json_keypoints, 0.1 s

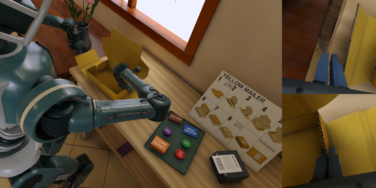R 508 -100 37, 43 0 -91, 2 -100 1, 2. L 464 283 49, 21 -15 -97, -1 -99 15, 5. Base. Camera -77 -538 773, 60 36 -71, 66 -73 18
{"right": {"points": [456.9, -100.4, 145.4, 507.8, -89.2, 36.8, 508.1, -111.4, 36.9]}, "left": {"points": [439.4, 301.7, 164.9, 464.3, 270.8, 51.0, 464.6, 295.9, 47.0]}, "base": [0.0, 0.0, 0.000]}

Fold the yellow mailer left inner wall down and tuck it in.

{"right": {"points": [460.2, -100.9, 137.7, 508.2, -92.0, 27.6, 508.5, -112.0, 27.9]}, "left": {"points": [441.4, 275.8, 191.1, 466.0, 244.5, 76.6, 466.0, 278.7, 72.4]}}
